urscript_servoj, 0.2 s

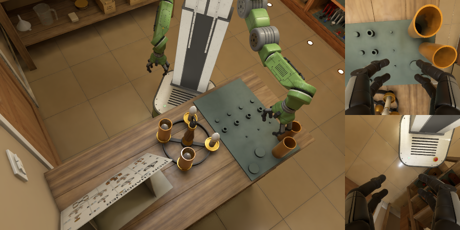R joints -9 -30 -11 105 158 76 73, 176 -187 700, 0 0 -100, -8 100 0, 70, tips 18 -43 147, 18 43 147, -18 43 147, -18 -43 147. L joints 31 5 64 37 131 134 -36, 504 444 1013, 0 0 -100, 71 70 0, 57, tips 18 36 146, 18 -36 146, -18 -36 146, -18 36 146. Torso joints 828. Base. Camera 1161 106 2029, -48 -8 -88, -30 95 8
servoj([-0.1487, -0.5268, -0.1868, 1.8368, 2.7661, 1.3209, 1.2699]) # right
rq_move(114) # right
set_thumb([0.018, -0.043, 0.147]) # right
set_index([0.018, 0.043, 0.147]) # right
set_middle([-0.018, 0.043, 0.147]) # right
set_ring([-0.018, -0.043, 0.147]) # right
servoj([0.5384, 0.0818, 1.1135, 0.6492, 2.2794, 2.3334, -0.6206]) # left
rq_move(140) # left
set_thumb([0.018, 0.036, 0.146]) # left
set_index([0.018, -0.036, 0.146]) # left
set_middle([-0.018, -0.036, 0.146]) # left
set_ring([-0.018, 0.036, 0.146]) # left
set_torso([0.828])
set_base([0.000, 0.000, 0.0000])

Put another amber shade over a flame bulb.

servoj([-0.1467, -0.5296, -0.1874, 1.8383, 2.7678, 1.3179, 1.2677]) # right
rq_move(113) # right
servoj([0.5397, 0.0754, 1.1195, 0.6523, 2.2777, 2.3361, -0.6234]) # left
rq_move(139) # left
set_thumb([0.018, 0.037, 0.146]) # left
set_index([0.018, -0.037, 0.146]) # left
set_ring([-0.018, 0.037, 0.146]) # left
